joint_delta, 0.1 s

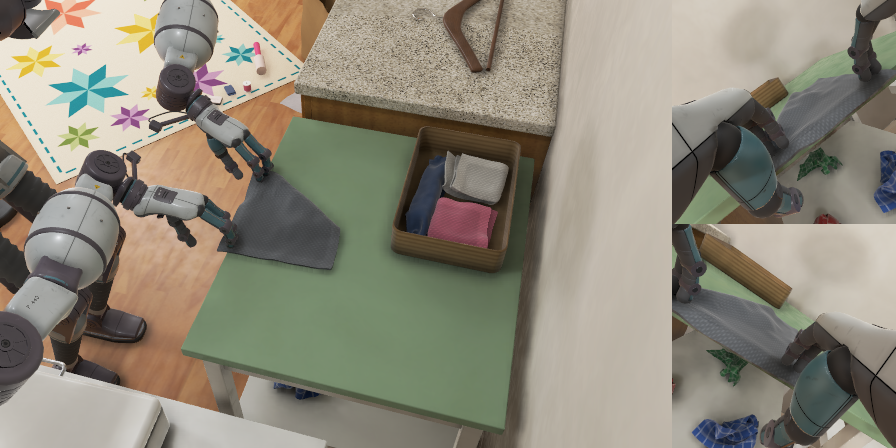R joints 92 43 -106 140 -8 -97 100, 532 -58 5, 39 0 -92, 92 1 39, 85, tips 22 6 154, 29 111 155, 6 111 154. L joints 90 67 -103 140 -18 -58 93, 551 145 6, 42 -14 -89, -85 28 -45, 57, tips 21 -19 153, 30 -96 154, 5 -96 154. Torso joints 409. Camera 1004 -855 1079, -16 63 -76, 97 23 -1

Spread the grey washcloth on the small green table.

R495498493495471498502494t500503500i500497500m500495500 L490501503497473504516499t501500500i500500501m501501501
